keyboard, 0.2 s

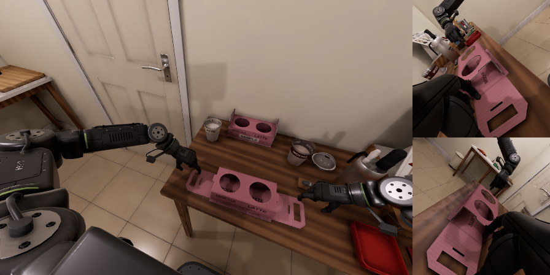R 338 515 203, -14 99 6, -91 -15 39, 45, tips 13 -1 104, 13 75 101, 5 37 62, -8 34 55, -18 32 51. L -65 540 346, 12 99 -4, -95 13 27, 42, tips 13 -3 100, 13 -78 103, 5 -37 62, -8 -34 56, -18 -33 50. Base. Head 22 45. Camera 598, 0 71 70, 100 0 0

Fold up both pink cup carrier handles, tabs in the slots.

R> a1 f18 x13 thumb 0 8 -8 index 0 -7 -4 L> d1 f15 s1 l1 x13 thumb 0 -3 -3 index 0 8 -7
